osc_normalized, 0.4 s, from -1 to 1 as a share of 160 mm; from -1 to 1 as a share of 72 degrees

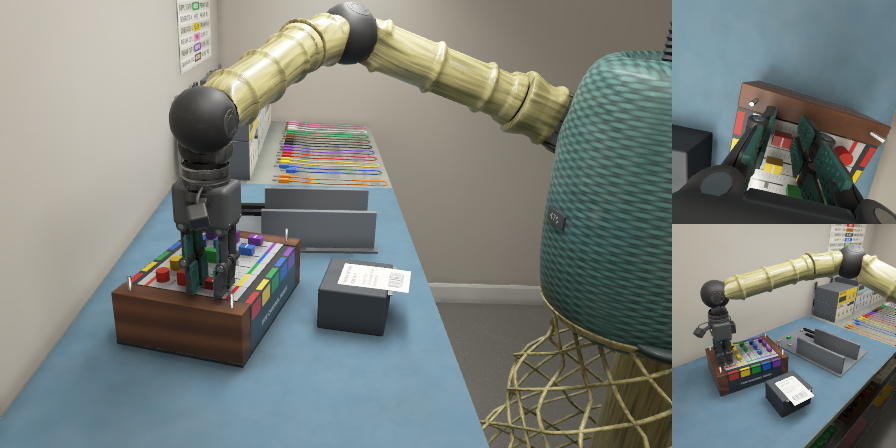R 797 158 119, 0 0 -100, 94 -34 0, 29. Base. Camera 708 902 511, -11 -92 -38, -99 10 4

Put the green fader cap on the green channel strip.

[0.011, -0.079, 0.199, -0.001, -0.001, 0.011, 0.48, 0.000, 0.000, 0.000]
